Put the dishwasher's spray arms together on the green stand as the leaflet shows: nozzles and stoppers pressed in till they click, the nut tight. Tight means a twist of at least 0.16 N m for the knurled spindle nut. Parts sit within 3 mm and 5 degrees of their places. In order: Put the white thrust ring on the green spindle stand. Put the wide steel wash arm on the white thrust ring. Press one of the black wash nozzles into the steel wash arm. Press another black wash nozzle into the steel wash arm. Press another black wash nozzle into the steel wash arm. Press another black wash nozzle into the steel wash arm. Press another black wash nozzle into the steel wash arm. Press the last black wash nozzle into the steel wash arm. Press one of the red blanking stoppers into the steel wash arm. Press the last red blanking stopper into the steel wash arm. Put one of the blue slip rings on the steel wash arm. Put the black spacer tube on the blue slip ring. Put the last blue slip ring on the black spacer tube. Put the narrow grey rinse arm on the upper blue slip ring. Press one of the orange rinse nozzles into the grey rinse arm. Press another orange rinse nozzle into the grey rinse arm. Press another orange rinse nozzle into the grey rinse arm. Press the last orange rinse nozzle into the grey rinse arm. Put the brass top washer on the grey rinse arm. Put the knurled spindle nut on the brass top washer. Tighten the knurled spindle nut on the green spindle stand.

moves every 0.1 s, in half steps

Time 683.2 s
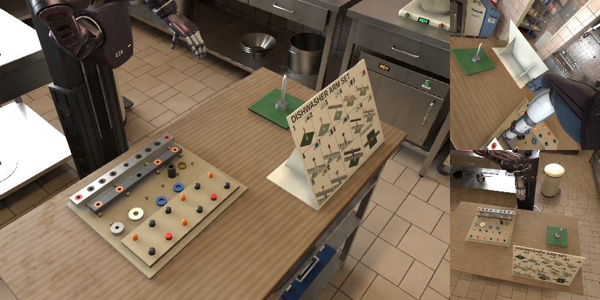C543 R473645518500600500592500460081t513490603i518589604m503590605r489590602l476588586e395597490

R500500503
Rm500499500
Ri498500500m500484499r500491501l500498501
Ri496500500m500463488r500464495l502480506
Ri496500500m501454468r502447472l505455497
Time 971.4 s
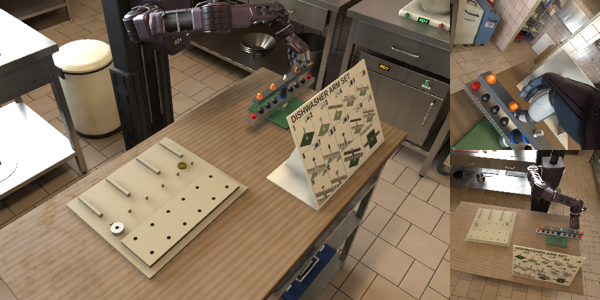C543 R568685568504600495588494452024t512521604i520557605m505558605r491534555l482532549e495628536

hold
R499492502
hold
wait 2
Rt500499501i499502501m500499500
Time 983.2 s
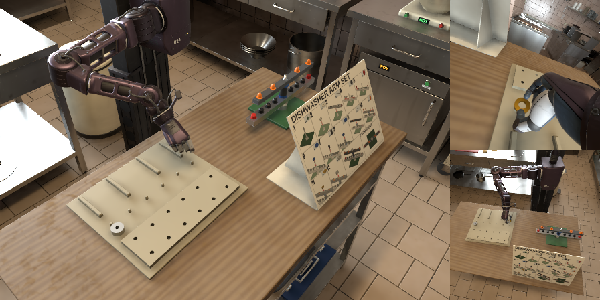C543 R475708482528595513551497414015t514517591i515552592m505537555r492533550l482533545e384656508

R562426557i501493497m500501498r500501498
R566430562t500503498i502493496l500501498
R569436565t500504498i502492496r500501499
R574444568m500500499r500501499l500501499
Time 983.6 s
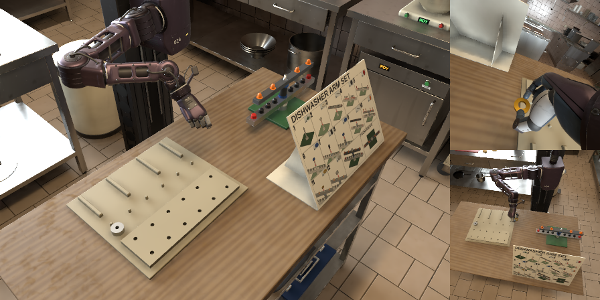C543 R488695494528595513551497414015t514517592i516552592m505538554r492534548l482535543e394652502

R577450571i501493497r500501499
R581456573e605462467
R584464575e613454473
R585472576r500501499e620448483
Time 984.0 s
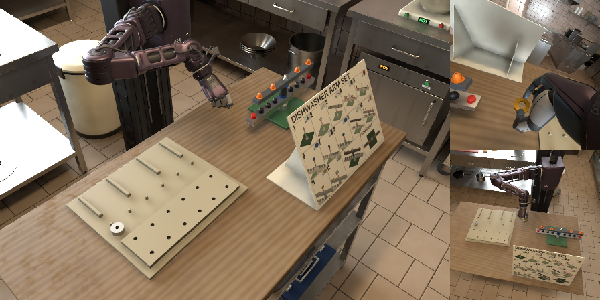C543 R504687509528595513551497414015t514517592i516552593m505537553r492535548l482535543e415645495

R588478580e628440496
R588482583e629428512
R588484583e631420530
R588486580e624416547
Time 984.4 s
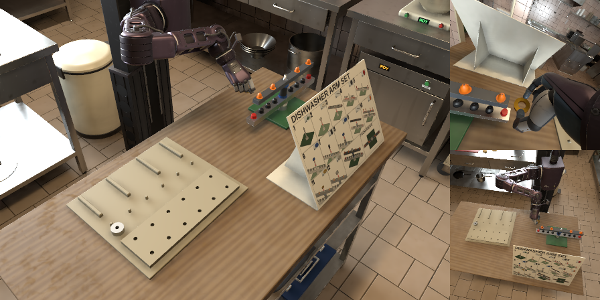C543 R522684524528595513551497414015t514517592i516552593m505537553r492536547l482535543e442631497

R588484580e619418564
R588484580e611428575
R586484579e600444580
R586486579e594468578
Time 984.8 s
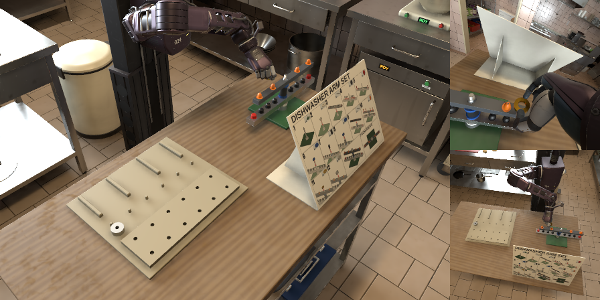C543 R540681540528595513551497414015t514517592i516552593m505537553r492536547l482535543e465617511

R585486581e588490573
R578496573e578506563
R566512562e566516555
R543526543
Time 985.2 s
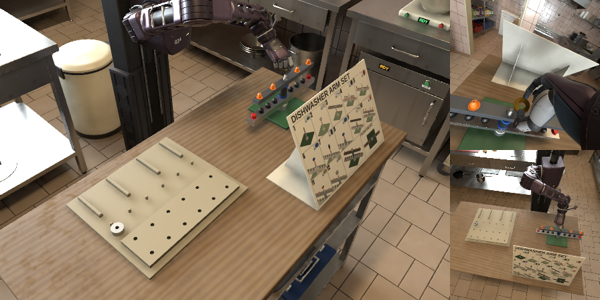C543 R555681553527595513551497414015t514517592i516552593m505537553r492536547l482535543e481616524

R519536521
R504530505t499502498i500494497
Rt500500498i500495498
Ri500496498m500500502r500499502l501499501
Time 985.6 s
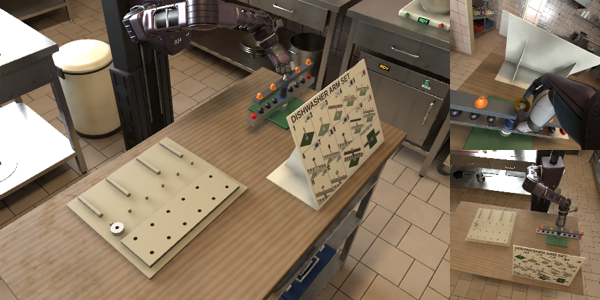C543 R556686554528595513552497414016t514517591i515552593m505537553r492536547l482535543e485620526

Rt499500499m500500503l501499502
Rr500499502
Rm500500502r500500502
hold
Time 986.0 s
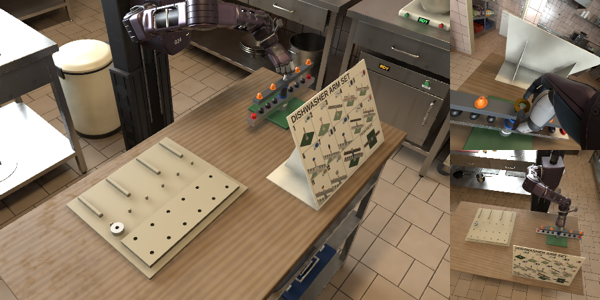C543 R556686554528595513552497414016t513516591i515552592m505537556r492535550l482534545e485620526

R498500503
hold
hold
R498498503
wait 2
R499500502504500498500
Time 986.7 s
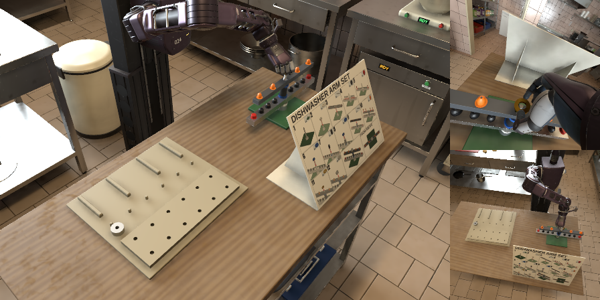C543 R556686554528595513552497414016t513516591i515552592m505537557r492535550l482534545e485620526

R500500500507500497500
R500502497508500496500
R501502498509500494500
R500506500508500496500
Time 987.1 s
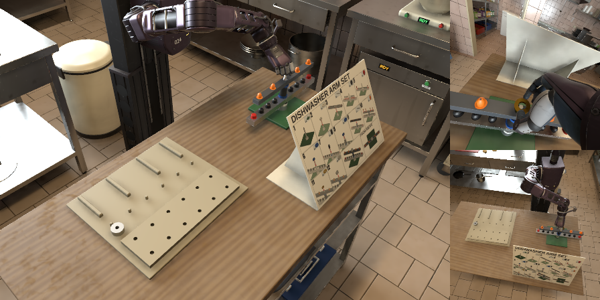C543 R556686554531593518551500414016t513516591i515552592m505537557r492535550l482534545e483622524

R500512500507500497500
R499516502
R499520502
R499522502
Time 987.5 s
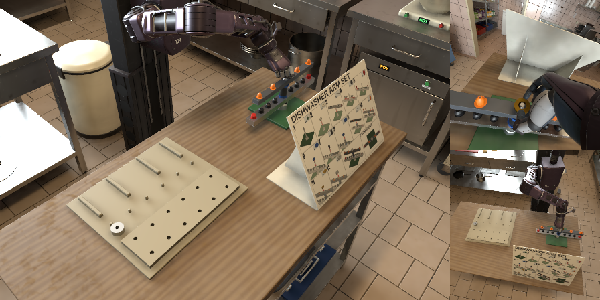C543 R556690554532592521551502414016t513516591i515552592m505537557r492535550l482534545e483624522

R500522503e508510503
R500514503e505502504
hold
hold
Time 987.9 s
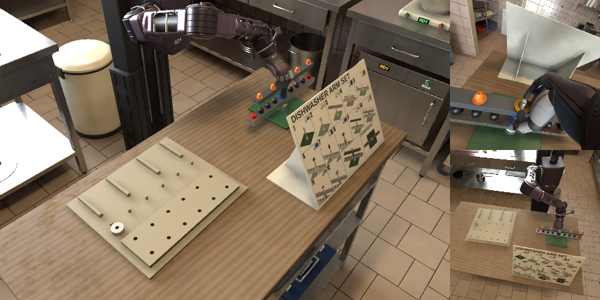C543 R556693553532592521551502414016t513516591i515552592m505537557r492535550l482534545e484625522

R498498503
hold
Rt501501500i500498501l500500501
Rt501497506i498506508m500500501
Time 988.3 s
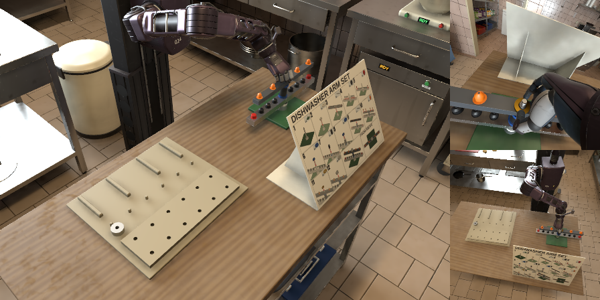C543 R556693554532592521551502414016t513516591i515552593m505537557r492535550l482534545e484625522

Rt501489512i497521513m500499503r500500501l500500501
Rt500480512i497532509m500500504r500498503l500500501
Rt501479506i500528502m500500505l500500501
Rt499485501i501514499m500500503r500499504l500500501
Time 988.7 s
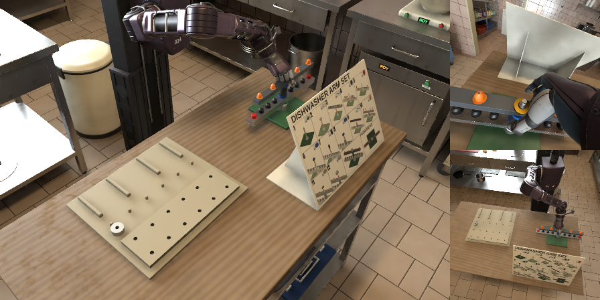C543 R556693554532592521551502414050t514497604i512582605m505537561r492533553l482534547e484625522

Ri501505499r500500502l500500501
Ri500503499l500500501
Ri500502500r500500501l500499503
hold
hold
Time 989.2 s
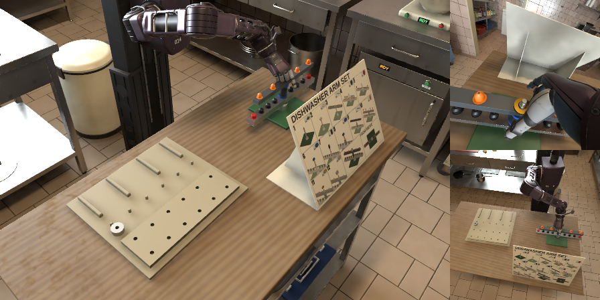C543 R556693554532592521551502414060t513490603i513589604m505537562r492533556l482533550e484625522

R494480498t500505501i500491502
R486462495t500511501i500489501
R481450492t500515501i500486501
R479450488t500512500i500489500
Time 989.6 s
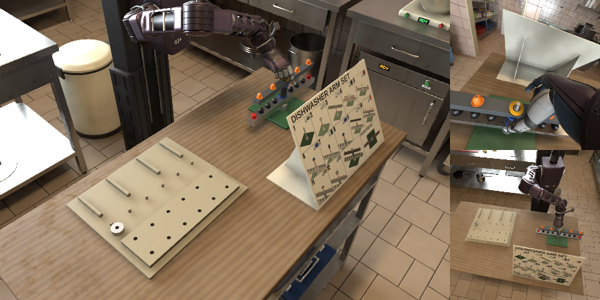C543 R554687552532592521551502414044t513500605i513577605m505537562r492533556l482533550e481622521

R466458468499502502500t500504500i500495500
R449472448498504503500t500501500i499500500e441474465
R433488429496506505500t500507500i500494500r500500499
R425500419495508506500t499503500i500498500r499500500
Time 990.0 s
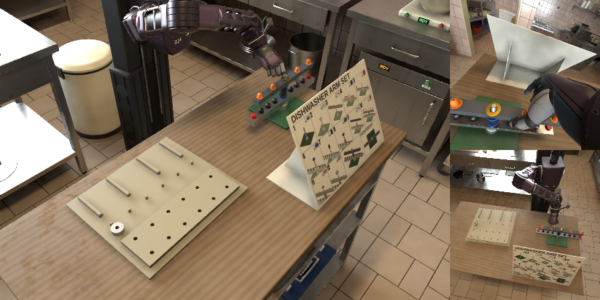C543 R545681543531593519549502413035t513507605i512571605m505537562r492533556l482533550e470617514

R423506415495508506500t500505500i501493500r500500499
R423506415495508506500t500499500i500502500r500501500e413506452
R422506417497508508500i500502500e410506460
R424506418497508508500e408512463
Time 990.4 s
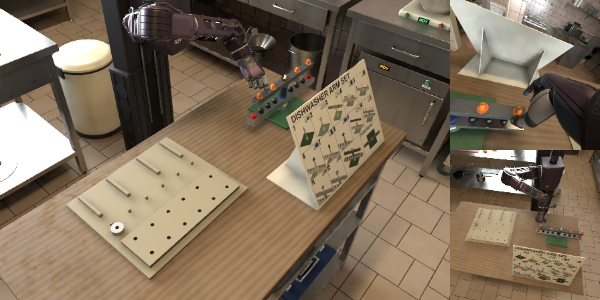C543 R529682525528595515544501410031t513509605i513569606m505537562r492534555l482533550e453619504

R422508417496508509500e404522465
R423508415494508508500e401524470
R425508416495508506500
R424508418495508506500
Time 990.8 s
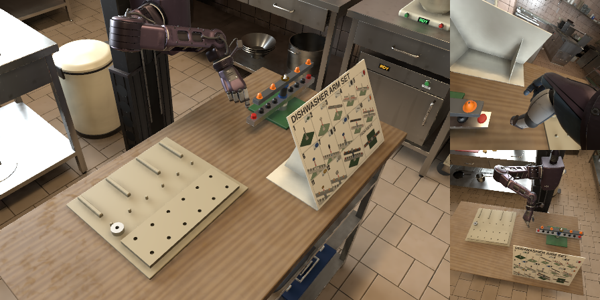C543 R513684507524596512540501408032t513508605i513570605m505537562r492534555l482533550e433624498

R424510418497508508500e401560483
R423512415497508508500
R424516413497508508500
R423516415495508506500
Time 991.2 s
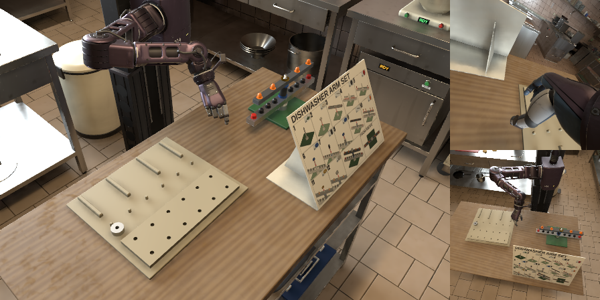C543 R498686490520598509535501406032t513508605i513570605m505537562r492534555l482533550e414636496

R424516418495508506500
R425518416497508508500
R426518417497508508500
R426522417497508508500
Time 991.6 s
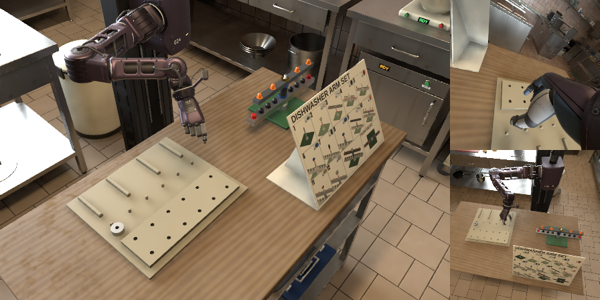C543 R482690473516598506530501405032t513508605i513570605m505537562r492534555l482533550e400647499

R425522416497510508500
R425524416497510508500
R426526417495508506500
R428526419495508506500
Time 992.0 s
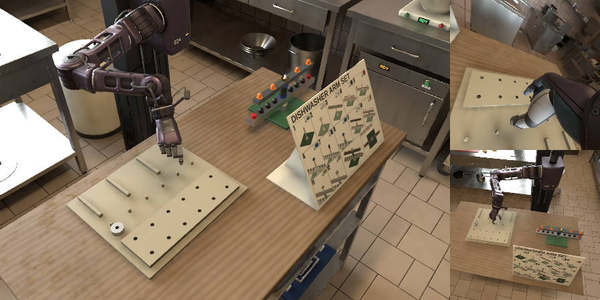C543 R467695456512599504524501403032t513508605i513570605m505537562r492534555l482533550e392655503

R426526417497508508500
R426528417497508508500
R428528416497508508500
R428528419497508508500
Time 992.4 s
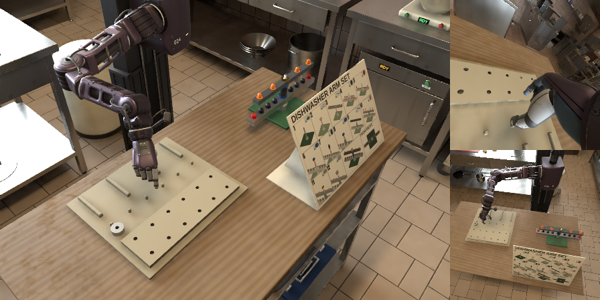C543 R451701439507600502519501402032t513508605i513570605m505537562r492534555l482533550e391656504

R428526419497508508500
R428526416495508506500
R431526418495508506500
R435528423498508506500
